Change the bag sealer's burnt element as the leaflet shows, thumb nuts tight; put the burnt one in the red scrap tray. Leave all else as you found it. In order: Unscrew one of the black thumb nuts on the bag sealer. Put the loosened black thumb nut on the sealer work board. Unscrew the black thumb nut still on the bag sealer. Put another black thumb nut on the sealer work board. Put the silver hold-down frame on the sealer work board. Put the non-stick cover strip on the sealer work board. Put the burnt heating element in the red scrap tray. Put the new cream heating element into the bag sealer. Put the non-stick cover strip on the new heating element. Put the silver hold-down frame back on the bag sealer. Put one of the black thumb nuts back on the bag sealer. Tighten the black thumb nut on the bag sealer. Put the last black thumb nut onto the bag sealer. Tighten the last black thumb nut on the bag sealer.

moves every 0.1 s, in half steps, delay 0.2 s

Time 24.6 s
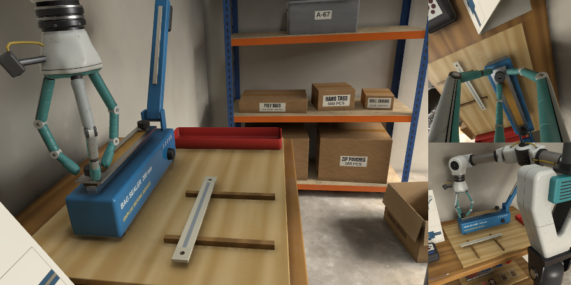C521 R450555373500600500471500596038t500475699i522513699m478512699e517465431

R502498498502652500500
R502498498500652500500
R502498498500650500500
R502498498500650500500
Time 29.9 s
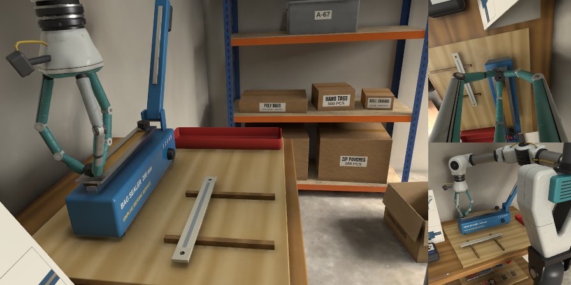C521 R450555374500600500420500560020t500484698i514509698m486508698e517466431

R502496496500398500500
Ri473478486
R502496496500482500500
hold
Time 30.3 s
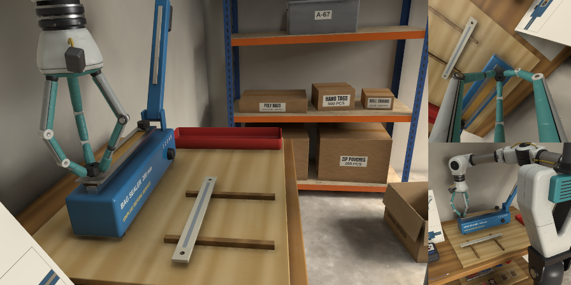C521 R450555374500600500400500499020t500484698i514509698m487508698e517467432

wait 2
Rt500513496i486489494m516492494
Rt500499500i500500501m500500501
Ri501500500m499500500
Rt500499500i501501500m499501500
R502498496t500499499i502501499m499501499
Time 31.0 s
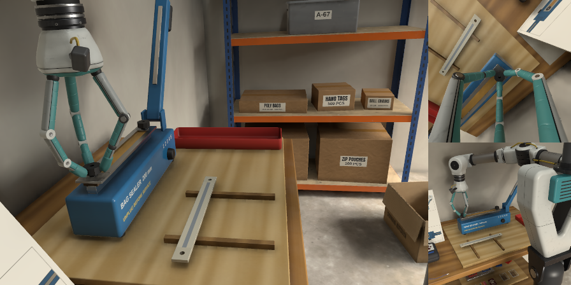C521 R450555374500600500400500497023t500482699i515509699m485508699e517467432

Rt500498500i502501500
Rt500495500i504502500m496503499
Rt500495501i504502501m495503501
hold
Ri502501501
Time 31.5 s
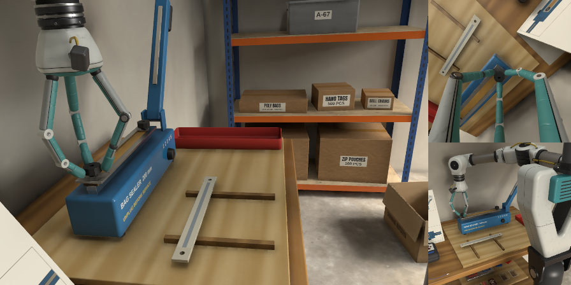C521 R450555373500600500400500497032t500477699i519511699m481511698e517467431

R502498498500526500500
R502498498500572500500i501500500e499496494
R502498498500616500500
R502498498500640500500
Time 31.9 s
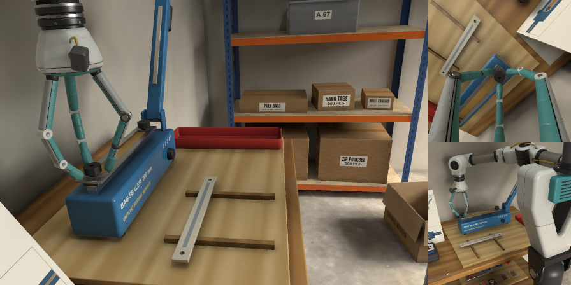C521 R450555373500600500400500505037t500475699i521513700m478513700e517467431

R502498498500648500500
R502498498500650500500
R502498498500650500500
R502498498500650500500
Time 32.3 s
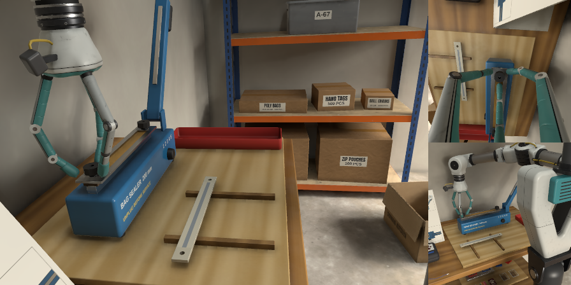C521 R450555373500600500425500566037t500475699i522513699m478513700e517466431

R502498498500650500500
R502498498500652500500e499490494
R502498496502652500500
R502496496502652500500
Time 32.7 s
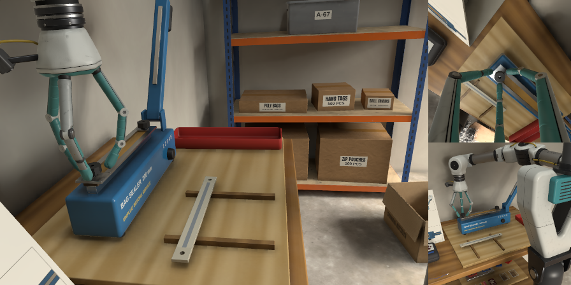C521 R450555374500600500514500599037t500475699i522513699m478513700e517465431

R502496496502650500500
R502498498500650502500
R504498498500650500500
R502498500500650500500
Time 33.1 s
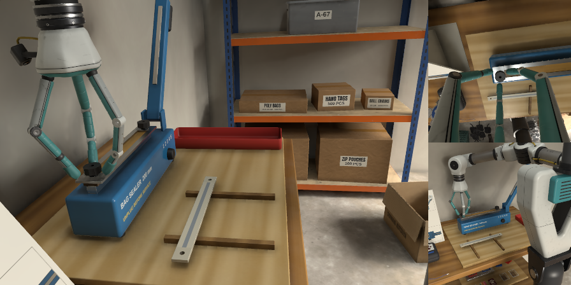C521 R450555373500600500579500561037t500475699i522513699m478513700e517463430

R502498498500652500500
R502498498500652500500
R502498498502652500500
R502498498500650500500
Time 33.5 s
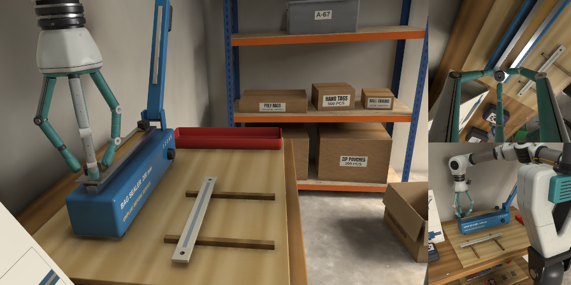C521 R450555373500600500598500478037t500475699i522513699m478513700e517462430

R502498496500650500500e499490486
R502498498500650500500
R502496498500650500500
R502496496500650500500
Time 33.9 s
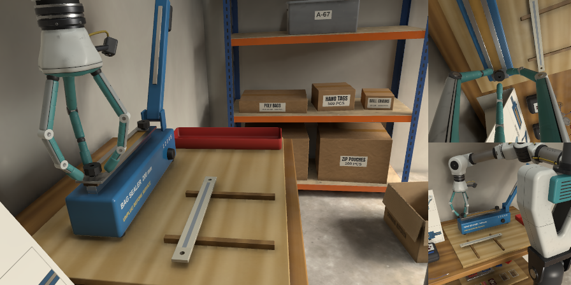C521 R450555373500600500535500406037t500475699i522512699m478513700e517459429

R504498496500624500500
R504500498500578500500
R502498498
R502498498500510500500
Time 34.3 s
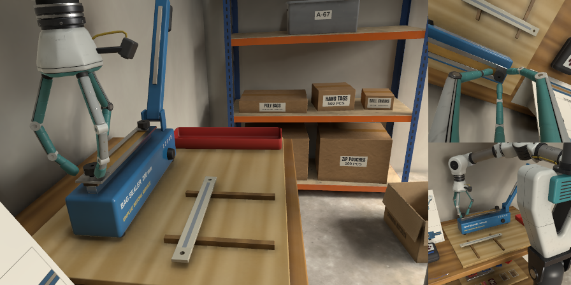C521 R450555373500600500457500410037t500475699i522513699m478513700e517457428

hold
hold
Rt500502500i498499500m503499500
Rt500504500i496498500m504498500
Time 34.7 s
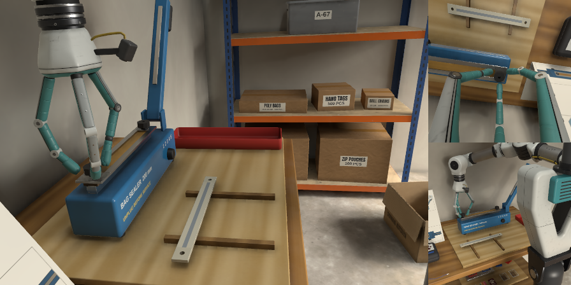C521 R450555373500600500449500414037t500475699i522512699m478513700e517457428

Rt500504500i496498500m504497500
Rt500504500i496498500m504497500
Rt500504499i495497498m506497498
Rt500520493i475485489m526485489
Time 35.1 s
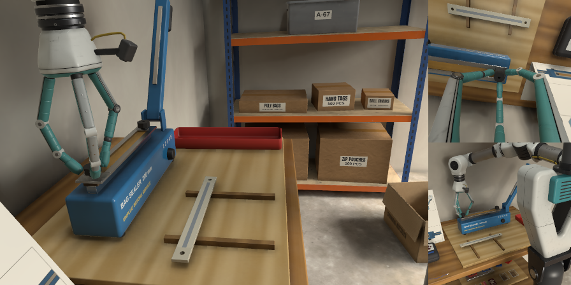C521 R450555373500600500450500414028t500479699i518510699m482510700e517457428

Rt500533485i460477478m541476477
R502496498t500526490i468482485m533480484
R502496498500492500500i470483486
R500496498500452500500i469482485m533479483
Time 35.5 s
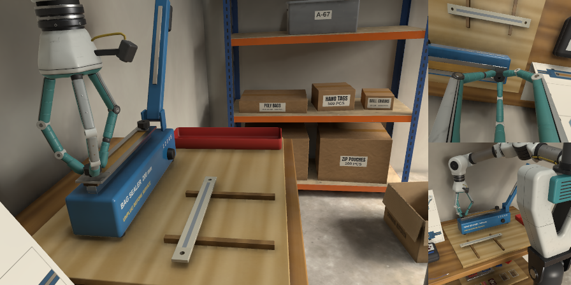C521 R450555373500600500450500414019t500484697i513508697m486509698e517457428

R500496498500404500500i470482485m532479483
R502496498500368500500t500524491m532479484
R502496498500354500500t500528489i466480483m536477481
R500496498500350500500t500532487i461477479m540474477
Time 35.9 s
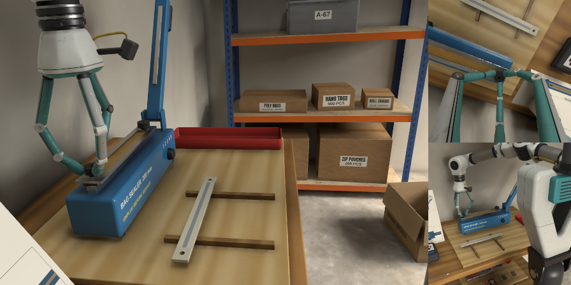C521 R450555374500600500480500402019t500483698i513508698m486509698e517458428

R500496496500350500500t500535484i458475475m544472473
R500496496500350502500t500535485
R500496496500350502500t500534485i458476476m543472474
R500494496500348502500
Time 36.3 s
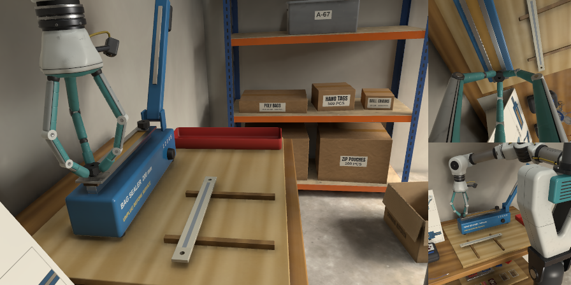C521 R450555374501600500562500421019t500484697i513508697m486509698e517460429

R500494496500348500500
R501494494500348500500e498506496
R503496494500350500500t500533486i459476477m542471475
R503494494500350502500
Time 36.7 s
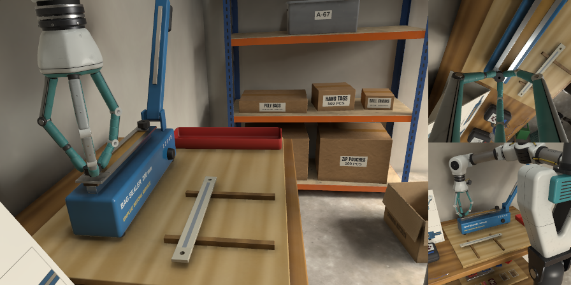C521 R450555374500600500600500497019t500484697i512508697m486509698e517462430

R503496494500350502500
R503496494500348502500
R505494494500348500500
R505494494500348500500t500532486i461476477m541472475
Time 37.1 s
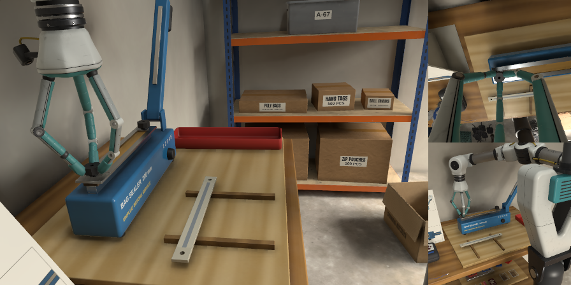C521 R450555374500600500558500582019t500484697i512508697m486509698e517464431

R505494494500348500500
R505494494500348500500
R505494494500350500500t500534486i460476477m543471474
R504496496500350500500t500534485i459475476m544471473
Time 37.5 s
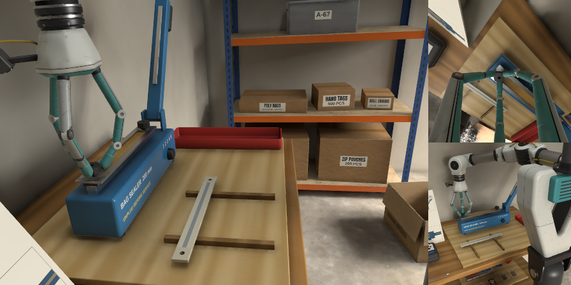C521 R450555374500600500473500596019t500484697i512508697m485508698e517465431

R506494497500350500500
R504494498500348500500t500533486i460475477m543471475
R504494498500356500500
R504494498500398500500
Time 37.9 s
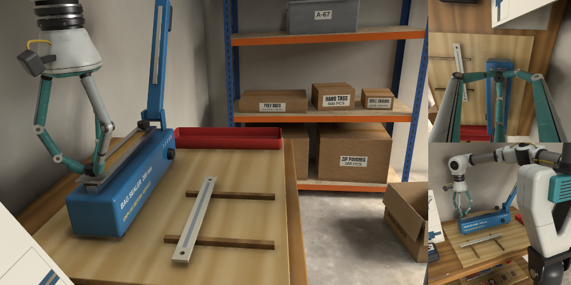C521 R450555373500600500409500541019t500484697i512508697m485508698e517466431

R504496498500446500500i462476477m542472474
R504496500t500529488i466477481m539475478
Rt500530488m540475477
Rt500532487i464475479m543473475
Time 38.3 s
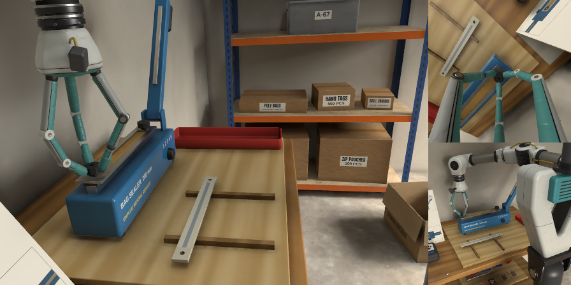C521 R450555373500600500400500498019t500484697i511509697m484508699e517467432

hold
Rt500517494i480487491m523485490
Rt500499500i499500500m500500501
Ri500501500m499500500
Rt500499500i501500500m499500500
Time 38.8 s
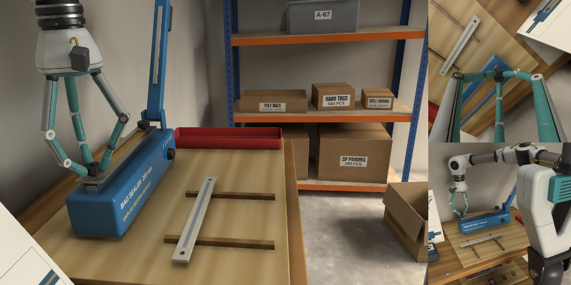C521 R450555373500600500400500497020t500483698i512509698m484508699e517467432

Rt500499499i501500499m499500499
Rt500498500m498501500
Rt500496500i502501499m497501499
Rt500498501m498501500
Rt500501500
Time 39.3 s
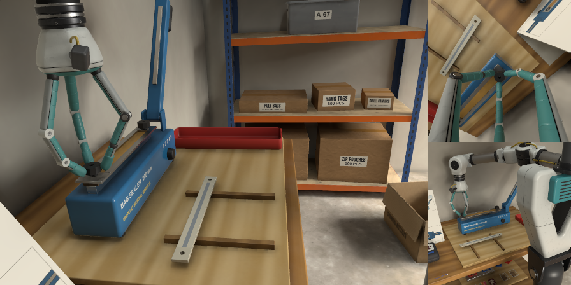C521 R450554374500600500400500498027t500480698i515511698m482510699e517467432

Rt500500501i503501501m498501500
R502498496500526500500t500498501i504501502m498502501e499496492
R502498496500572500500t500497501i504501501
R502496498500616500500t500497501i503501501
R502496498500640500500
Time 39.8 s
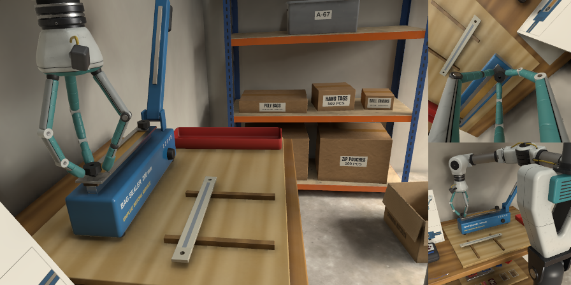C521 R450555374500600500400500500033t500478699i519512698m479511699e517467432

R502498498500648500500
R502498498500650500500
R502498496500650500500
R502498496500650500500
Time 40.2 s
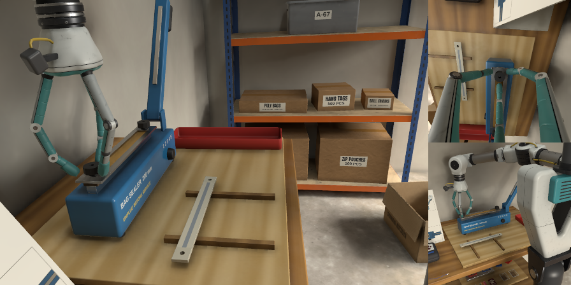C521 R450554374500600500433500574037t500475700i521513699m478512700e517465431

R502498498500650500500
R502498498502652500500e499492490
R502498498502652500500
R502496496500650500500
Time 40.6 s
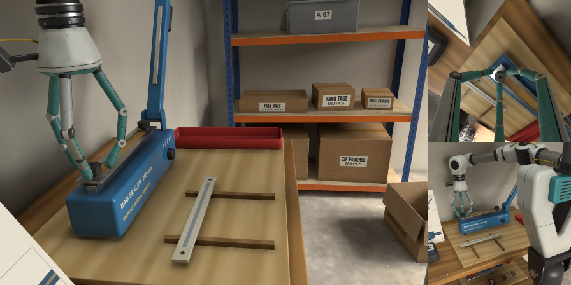C521 R450554373500600500503500600037t500475700i521513699m478512700e517465431

R502496496500650500500
R502498498500650500500
R502498498500652500500
R502498498500652500500
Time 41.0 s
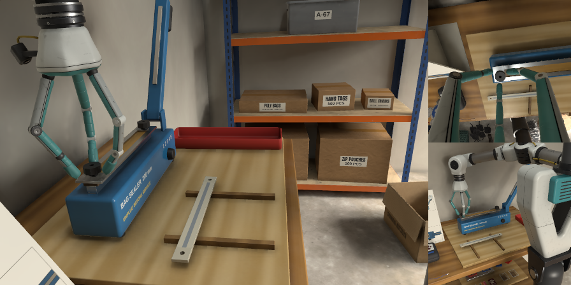C521 R450554373500600500579500561037t500475700i521513699m478512700e517463430

R502498498500650500500
R502498498502650500500e501490490
R502498498502650500500
R502498496502650500500
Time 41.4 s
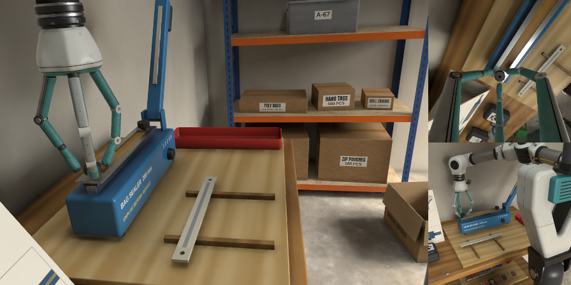C521 R450554374500600500598500478037t500475700i521513699m478512700e517462430

R502498498500652500500
R502498498500652500500
R502498498500652500500
R502498498500650500500
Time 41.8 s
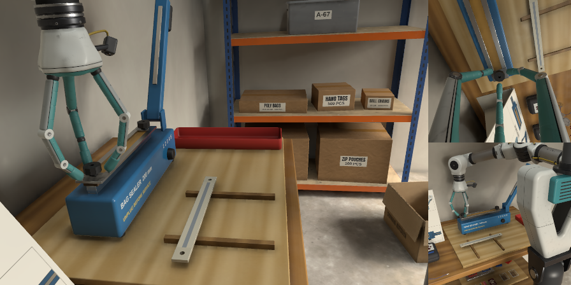C521 R450554373500600500535500406037t500475700i521513699m478512700e517459429

R502496496500624500500e501490490
R502498498500578500500
hold
hold
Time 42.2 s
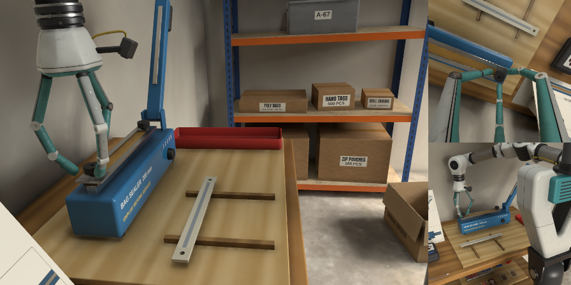C521 R450554374500600500457500410037t500475700i521513699m478512700e517457428

hold
hold
Rt500503500i498498500m503498500
Rt500505500i496497500m505497500
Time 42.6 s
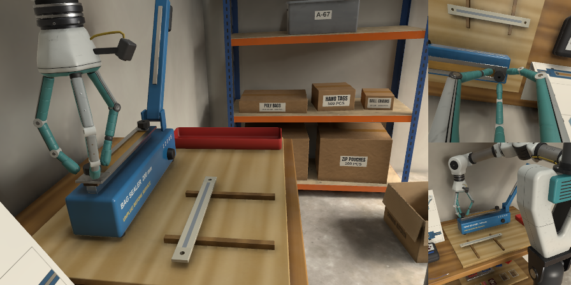C521 R450554374500600500449500414037t500475700i521513699m478512700e517457428

Rt500505500m505497500
Rt500505500i496498500m504498500
Rt500506498i493496498m508496497
Rt500516494i480489492m521488491
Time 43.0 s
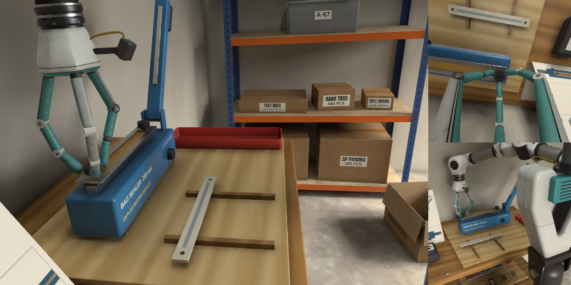C521 R450554374500600500449500414027t500480700i518510699m483509700e517457428

R502498498500492500500t500521492i475486489m526485488
R502496496500452502500t500519493i477487490m524486489
R502496496500404502500t500520493i474486489m527485489
R502496496500368500500i474485489m528485488
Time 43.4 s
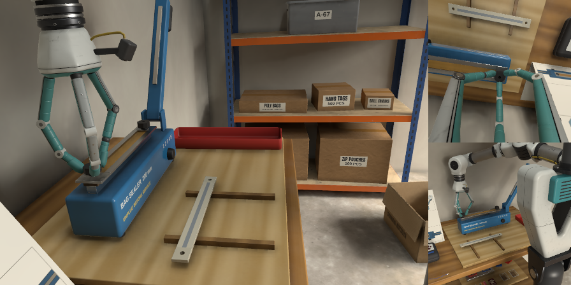C521 R450555374500600500455500410020t500484698i514509698m485508699e517457428

R502496496500354500500t500522492i473484488m530485487
R502496496500350500500t500523491i471483486m532484485
R502496496500350500500i472483487m531485486
R502496496500348500500t500522492i472484487m530485487
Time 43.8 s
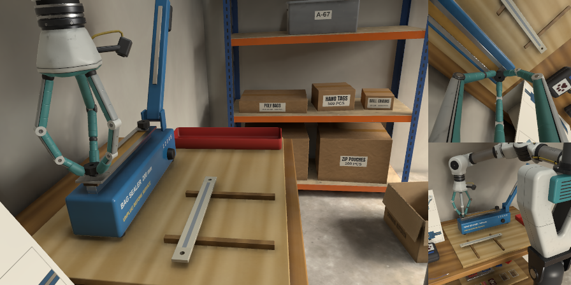C521 R450555374500600500533500405020t500484698i514508698m485507699e517459429

R502496496502348500500
R502496496500348502500
R504496496500350502500
R504496498500350500500
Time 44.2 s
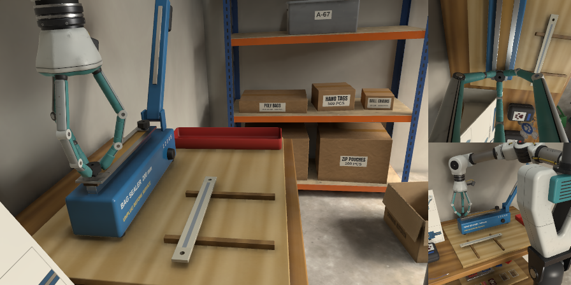C521 R450555374500600500589500455020t500484698i515508698m486508699e517461430

R502496496502350500500
R502496496502348500500
R502496496500348500500
R504496498500350500500t500520493i472485488m529484487e502504502
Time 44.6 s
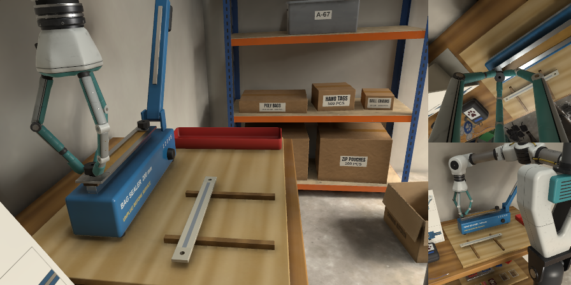C521 R450555374500600500592500540020t500484698i515508698m486508699e517463430

R502496498500350500500
R502494498500350500500
R502496498500348500500
R502496498500348500500m529486487
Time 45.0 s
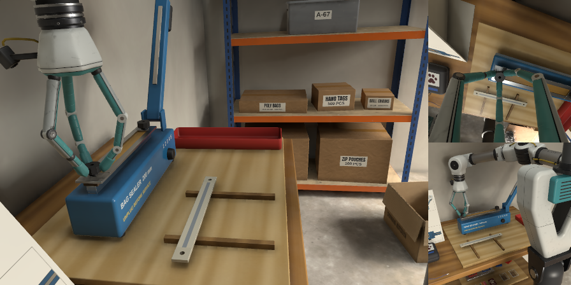C521 R450554374500600500517500598020t500484698i514509698m485508699e517464431

R502496498500348500500t500519493i474485488
R502496498500350500500
R502496498500350500500
R502496498500350500500t500520493i473484487m530486487
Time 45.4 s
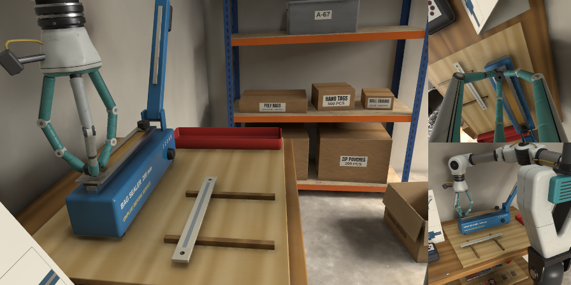C521 R450554374500600500435500576020t500484698i514509698m485508699e517466431

R502496498500356500500
R502496498500398500500
R502496498500444500500
hold
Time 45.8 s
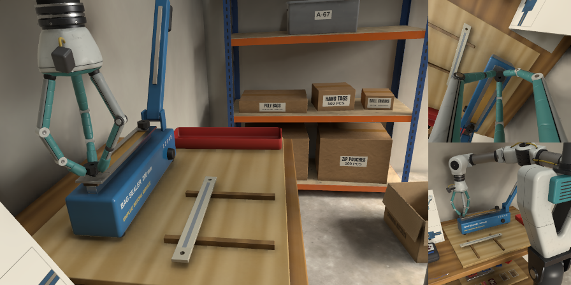C521 R450554374500600500400500505020t500484698i514508698m485508699e517467432

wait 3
Rt500510497i486492495m515493495
Rt500499500i500500501m500500501
Ri501500500m499500500
Rt500499500i501501500m499501500
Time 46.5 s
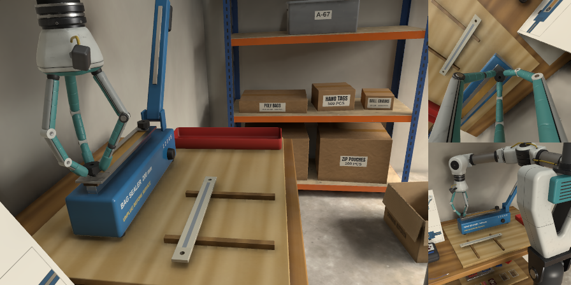C521 R450554374500600500400500497021t500484698i515508699m485508699e517467432

Rt500499500i501501499m499501499
Rt500498499i502501499m498501499
Rt500494500i504502500m496503500
Rt500495501i504502501
Ri503502501m497502500
Rt500499501m498501500
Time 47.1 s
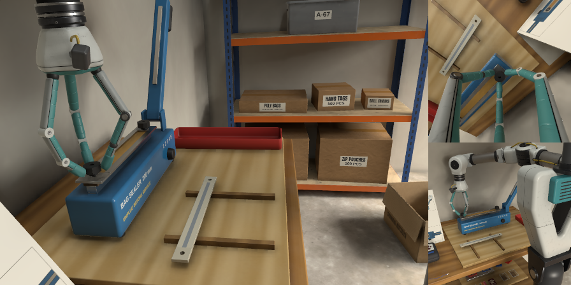C521 R450554374500600500400500497032t500477698i519511699m480511699e517467432

R502498496500526500500t500499500i501501500
R502498496500574500500t500499500e501496494
R502496498500616500500
R502496498500640500500
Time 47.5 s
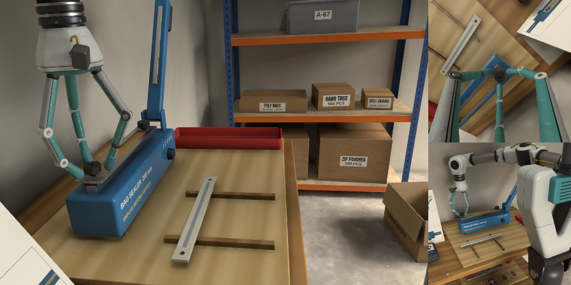C521 R450554374500600500400500504037t500475699i521513699m478513699e517467432

R502498498500648500500
R502498498500650500500
R502498498500652500500
R502498496500652500500
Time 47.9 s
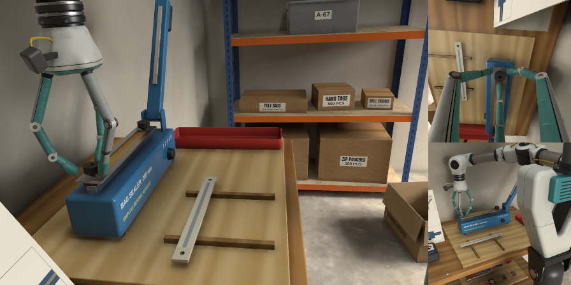C521 R450554374500600500425500566038t500475699i522513699m478513699e517466431

R502498496500652500500e499492492
R502498498500650500500
R502498498500650500500
R502496498500650500500
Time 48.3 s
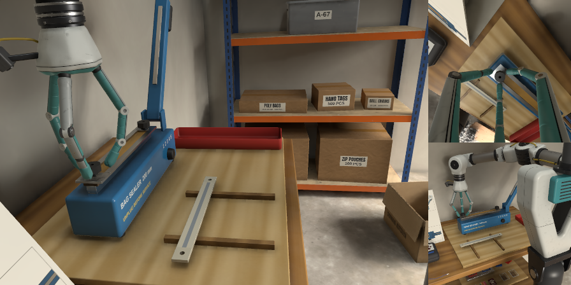C521 R450554374500600500504500600038t500475699i522513699m478513699e517465431

R502498498500650500500
R502498498502650500500
R502498496502650500500
R502498496500652500500
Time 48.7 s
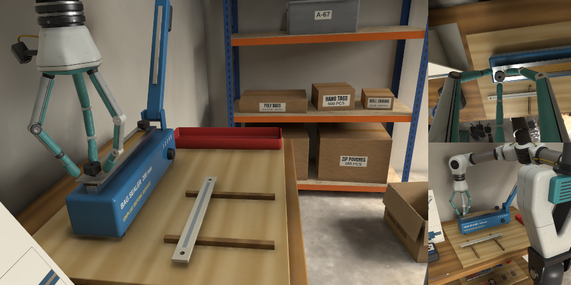C521 R450554374500600500585500552038t500475699i522513699m478513699e517463431

R502498498500652500500
R502498498500652500500e501490492
R502496498500650500500
R502498498500650500500
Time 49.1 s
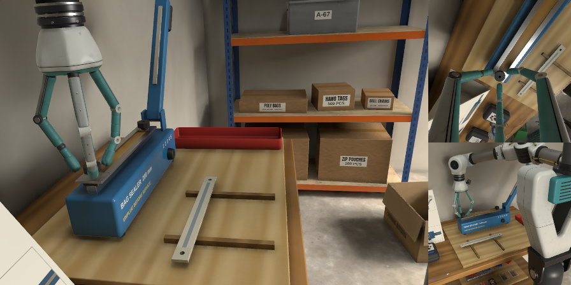C521 R450554374500600500598500478038t500475699i522513699m478513699e517462430

R504498498500650500500
R504498498500652500500
R502498498500650500500
R502498496500650500500
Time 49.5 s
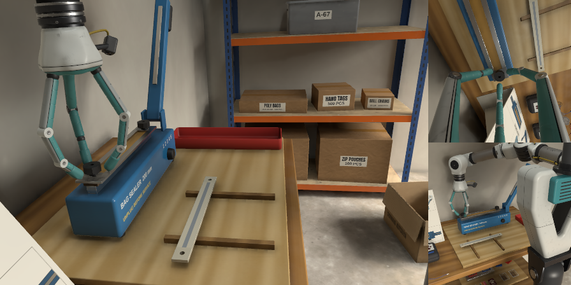C521 R450554374500600500536500407038t500475699i522513699m478513699e517459429

R502498498500624500500
R502498498500578500500
hold
R502498498500510500500
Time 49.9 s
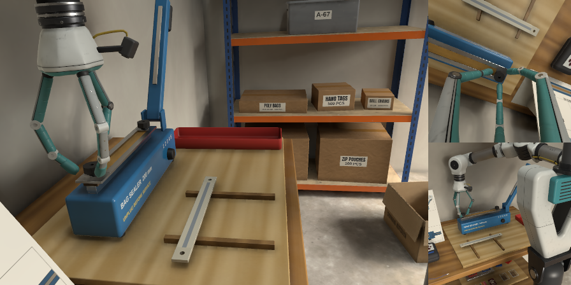C521 R450554374500600500463500407038t500475699i522513699m478513699e517458429

hold
hold
Rt500502500i498499500m502499500
Rt500504500i496498500m504498500
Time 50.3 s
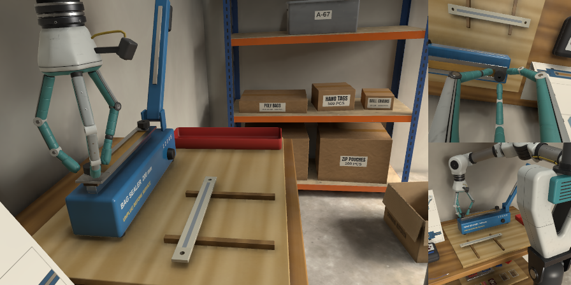C521 R450554374500600500449500414038t500475699i522513699m478513699e517457429

Rt500504500i496498500
Rt500504500i496498500m504498500
Rt500501500i500499500m499500500
Rt500513496i484490494m516491494
Rt500502500i499499500m501499500
